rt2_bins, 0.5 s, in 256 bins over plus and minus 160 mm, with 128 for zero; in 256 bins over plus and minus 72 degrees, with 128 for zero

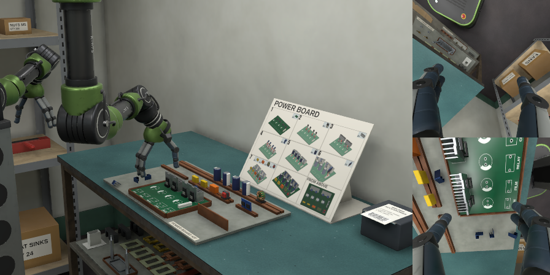R 439 -88 88, 1 -1 -100, -97 24 -1, 108, tips 0 -64 146, 12 62 147, -12 61 147. L 324 412 175, 0 0 -100, -35 94 0, 126, tips 0 75 145, 12 -74 147, -12 -74 147. Base. Camera -685 -1256 654, 73 63 -28, 65 -76 0

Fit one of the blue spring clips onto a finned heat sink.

0 99 192 108 128 129 127 115 128 141 126 128 115 125 128 115 125 128 128 128 128 128 128 0 128 128 128 128 128 128 128 128 128 128 128 128
